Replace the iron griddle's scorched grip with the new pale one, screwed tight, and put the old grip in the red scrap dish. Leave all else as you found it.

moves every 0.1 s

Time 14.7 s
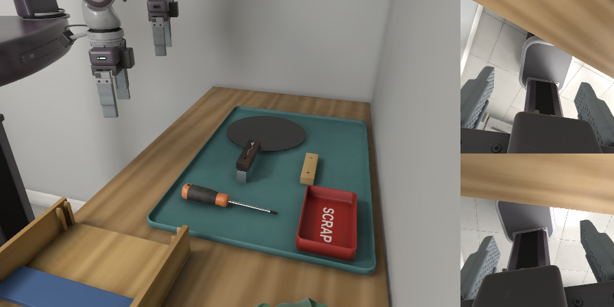C529 R440572429501600500501500400094e416449423 L454557495500600500501500400094e412445501

R499499500 L499499500
R499497500 L499496500
R499490500e500491500 L499490500e500491500
R498481500e500482500 L499482500e500482500
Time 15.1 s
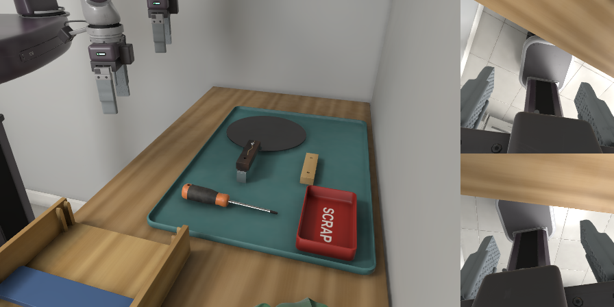C529 R440569429500600500501500400094e416447423 L454553495500600500501500400094e412443502

R499476500e499478500 L499476500e499478500
R499476500e498478499 L498475500e498478500
R499477500e499479500 L498477500e499479500
R499483500e503482501 L499483500e503482500
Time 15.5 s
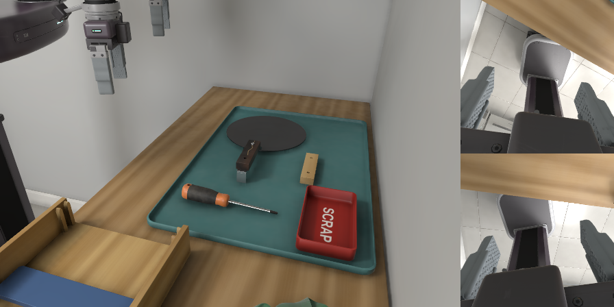C529 R440559429501600500501500400094e415437423 L454543495500600500501500400094e411433502

R499492500e506490501 L499492500e505489499
hold
hold
hold
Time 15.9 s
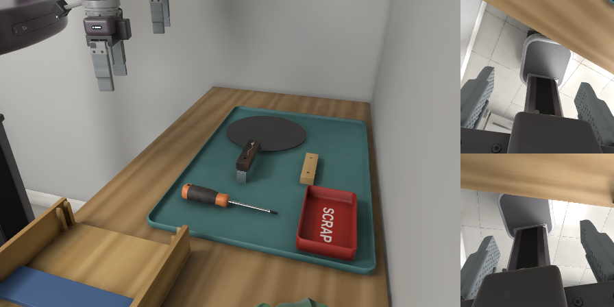C529 R440558429500600500501500400094e416435424 L454543495499600500501500400094e413431501

hold
hold
B504501493
L500499500 B511502478
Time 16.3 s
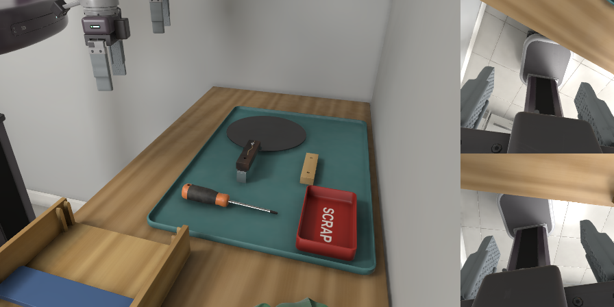C529 R440558428501600500500500400094e417435423 L455542493500600500500500400094e413431501

B519503461
B526503448
B531504440
B532504437
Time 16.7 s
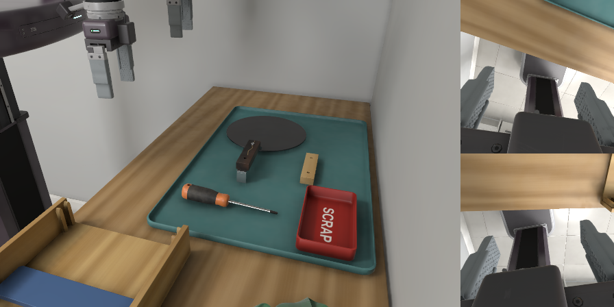C529 R446558416500600500483500401094e421435416 L472542478500600500483500401094e429431494

B530504440
B525503449
B518502462
B510501479
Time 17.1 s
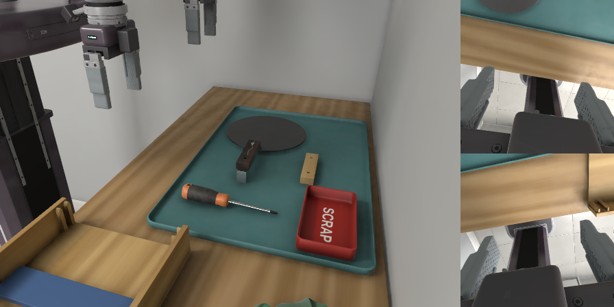C529 R449558405500600500470500405094e424435408 L484543463499600500470500405094e445430483

hold
hold
hold
hold
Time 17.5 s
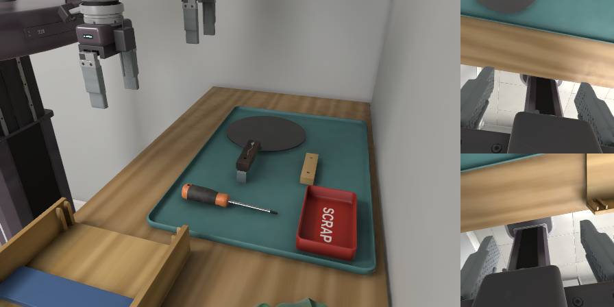C529 R448558405501600500469500405094e425435407 L483542463500600500469500405094e446430483

hold
hold
hold
hold
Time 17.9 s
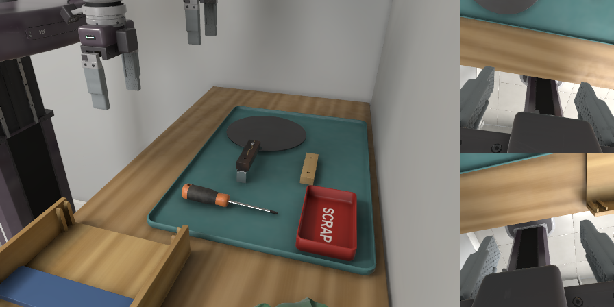C529 R449558405500600500469500405094e425435407 L484542463500600500469500405094e446431483

hold
hold
R505505499500500500460
R512512498500500501460
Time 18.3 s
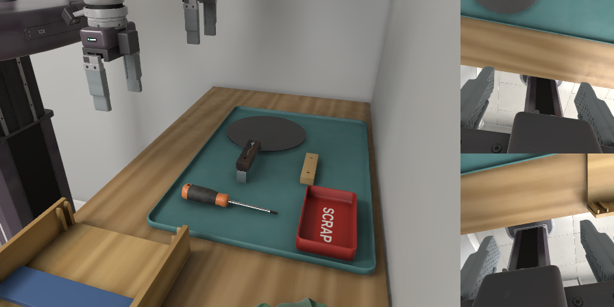C529 R450559405500600500469500405094e426436407 L483542463500600500469500405094e446431483

R521520497500500501460
R527526496500500501500
R531530496
R533532496501500500462
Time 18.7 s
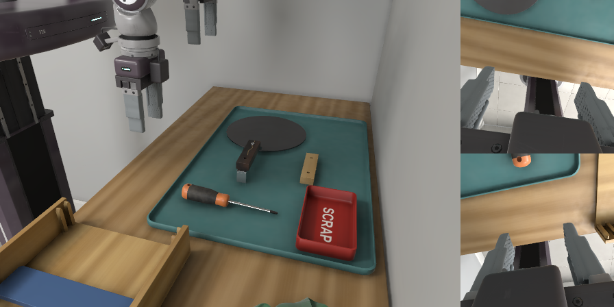C529 R463572403497600500469500405051e438447406 L484542463500600500469500405094e446431483

R534533495501500500500
R534532495500500501500
R532531495
R530528495500500500500
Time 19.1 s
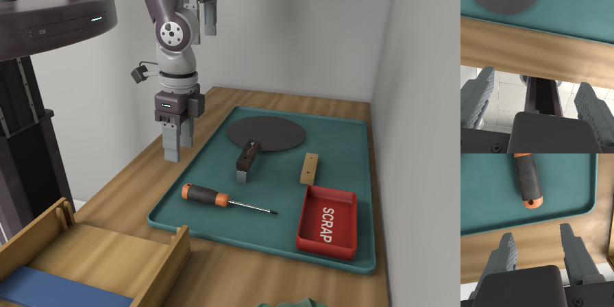C529 R476585401495600501469500405051e450464404 L484542463500600500469500405094e446430483

R523521497
R515514498
R507507499500500499500
hold
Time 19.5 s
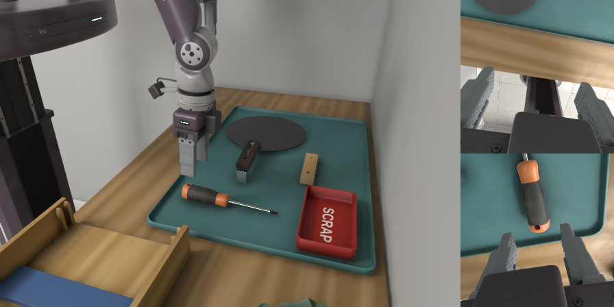C529 R483592399494600502469500405051e454473403 L484542463500600500469500405094e446430483

hold
hold
hold
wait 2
R499498500
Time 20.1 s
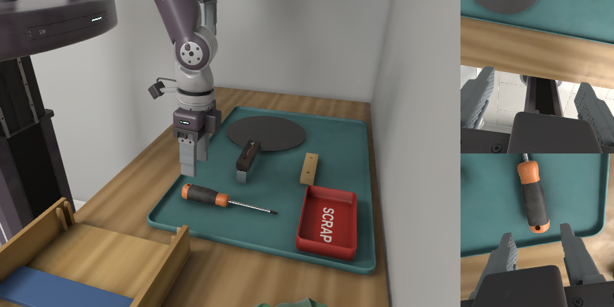C529 R483592399495600501469500405051e454473403 L484542463500600500469500405094e446430483

hold
hold
hold
R506505498
R514512496
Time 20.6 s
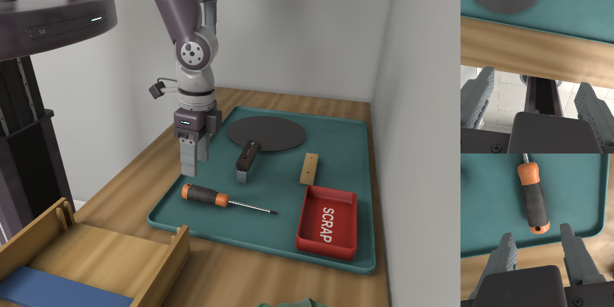C529 R485593399495600501469500405051e454474402 L483542463500600500469500405094e446430483

R521519493
R526523492
R521525493
R513525495
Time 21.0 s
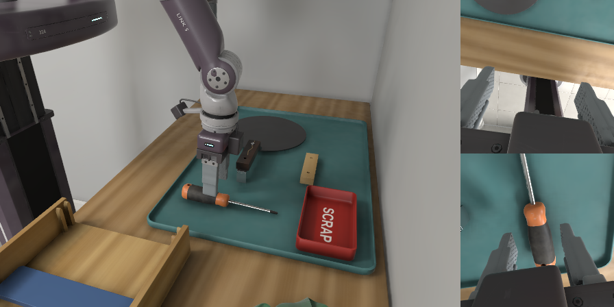C529 R495603396494600502469500405051e458489401 L484542463500600500469500405094e446430483

R506522498
R501518500
R498510501
R498503500
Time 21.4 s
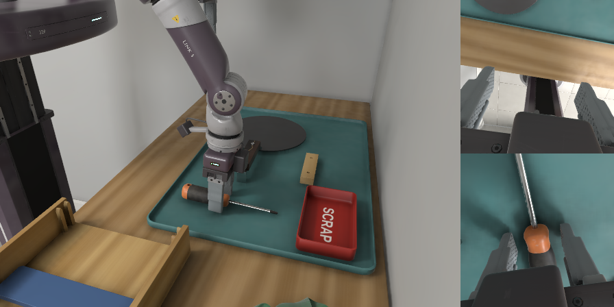C529 R496611395495600501469500405051e458497400 L483542463500600500469500405094e446430483

hold
hold
R499499500500500500460 L498500497498500501466
R499497500500500500460 L498501494495500501500
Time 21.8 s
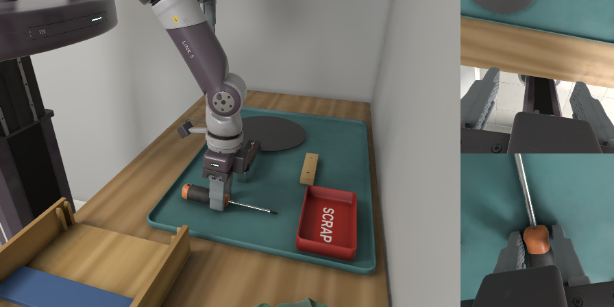C529 R496611395495600501469500405028e458497400 L483543462499600498469498405068e446431483

R499490501500500500466 L497502491492500502500
R499480501501500500500 L496503488489500503500
R498467502502503499500 L496504485486500504500
R495458505503508499500 L495504483485500504500
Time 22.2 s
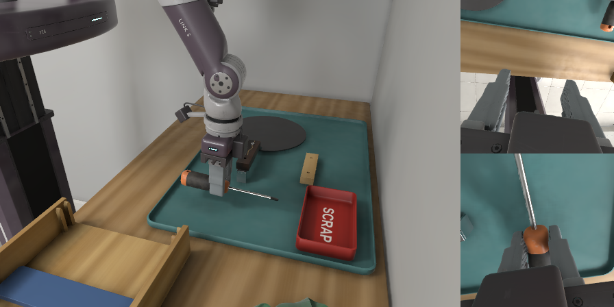C529 R496600396496600504466502406027e458489400 L482545456493598480470479407060e448432484

R489460511508518499500 L495503481484500504500
R484466516512527499500 L495503481484500505500
R483473518515531500500 L495503481484500505500
R483478518516531501500 L495503481483499504500
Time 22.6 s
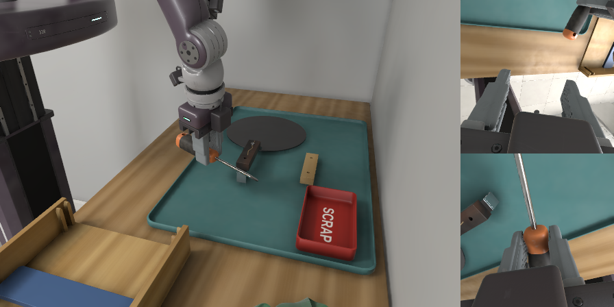C529 R490587402503598522432518429027e453472398 L480546447486590458473456415060e452436485

R483481518517531503500 L496503481483499504500
R483482518517530505500 L496502483484500504500
R483482519518529506500 L496502484485500504500
R483482518518529507500 L496502486487500504500
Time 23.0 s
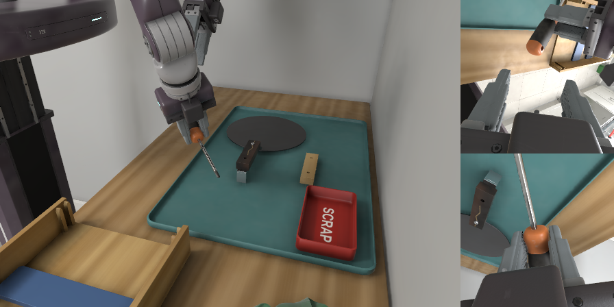C529 R483579410511590543408525472027e447465394 L479548440480577439477436427060e458442486

R483481518519528509500 L496501490490500503500
R482481518520527511500 L497500493493500502500
R483482517519525512500
R485483516518522512500
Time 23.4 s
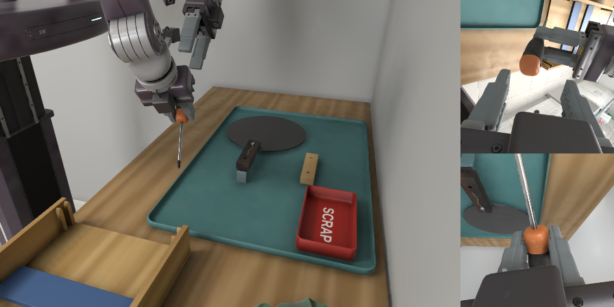C529 R476571418519577561402511516027e443462391 L478548437478571433479430432060e460446486

R488486512515516509500
R491491508510511506500
R495495504505505504500
hold
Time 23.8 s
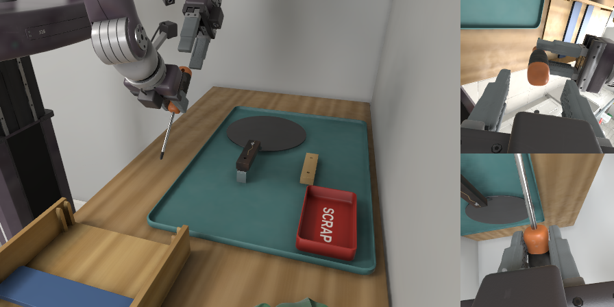C529 R473568421521571567405500530027e441461389 L478548437478571433479430432060e461446486

R499499501
hold
hold
hold
L497499500
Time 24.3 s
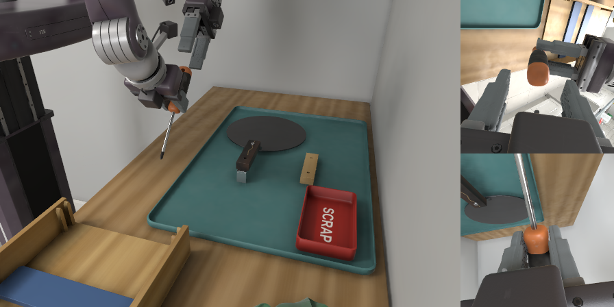C529 R473568421521571567405500530027e442461389 L478548437478571433479430432060e461446486

R498499500
L498499501
hold
hold
hold
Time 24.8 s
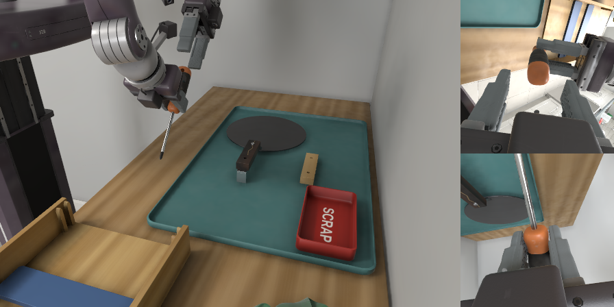C529 R473568421521571567405500530027e441461389 L478548437478571433479430432060e460446486

L497504495499499500500
L494510488
L492516483500498501500
L491520480
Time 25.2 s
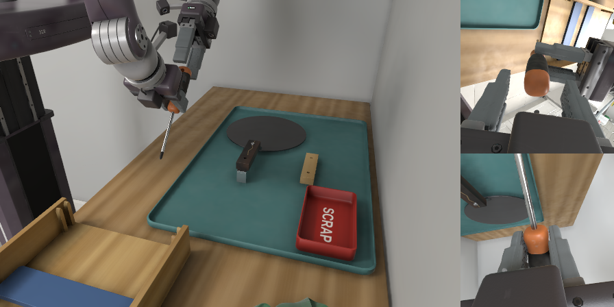C529 R473568421521571567405500530027e441461389 L475553432479570432481429432060e461449483

L491520479
L493518482
L494515485499499500500
L496512488
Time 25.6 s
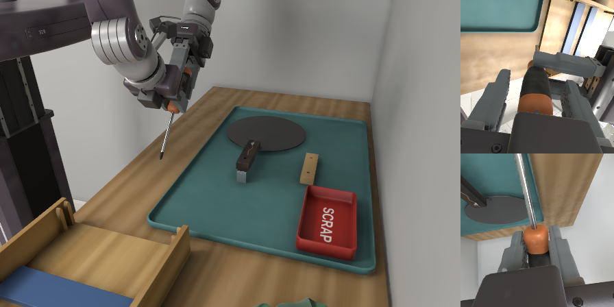C529 R473568421521571567405500530027e441461389 L473561424479570432481429432060e463456476

R499499501 L497506494
L498501499
hold
L499499501
hold
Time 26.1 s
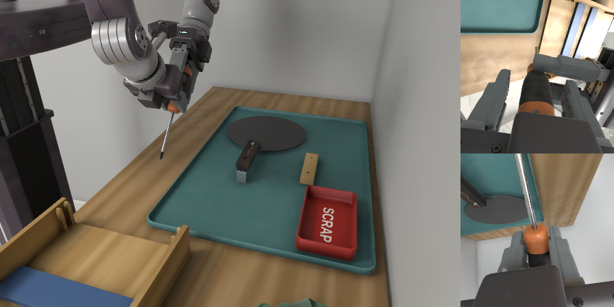C529 R473568421521571567405500530027e441461389 L472563423480570431482428433060e463458474

L499499500500500500460
L499499501500500500460
L499499501500500500460
L499499501500500500490
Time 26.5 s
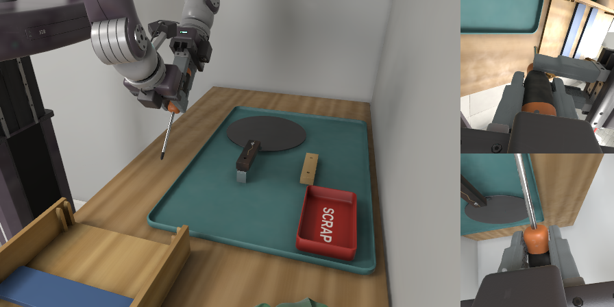C529 R473568421522571567405501530027e441461389 L472563423479570431482428432031e463458474

L499499501500500499490
L499499500500501499490
hold
hold
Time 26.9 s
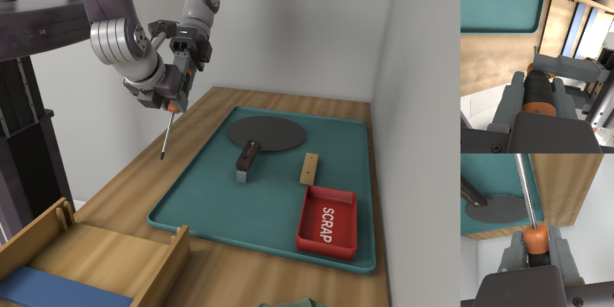C529 R473568421522571567405501530027e441461389 L472562423479570432482429432031e463458474

L499499501500500500500
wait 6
L500499501
hold
hold
hold
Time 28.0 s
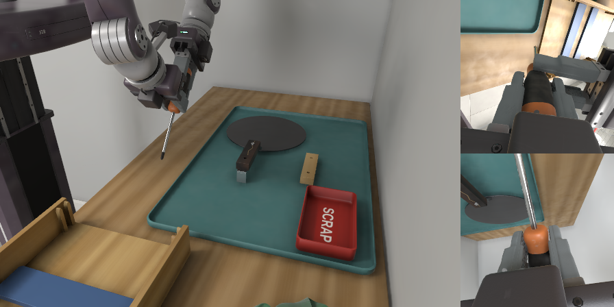C529 R473568421522571567405500530027e441461389 L473563423479570432482429432031e463458474

R498500501500500500528
hold
R499499500
hold
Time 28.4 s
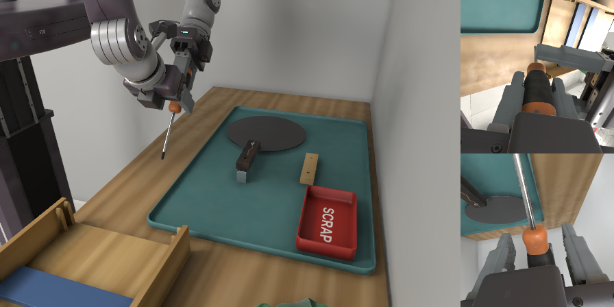C529 R473568421522571567405500530055e441461389 L473562423479570432482429432031e463458474

R498496497
R496489491
R495483484498496496500
R495478477496489490500
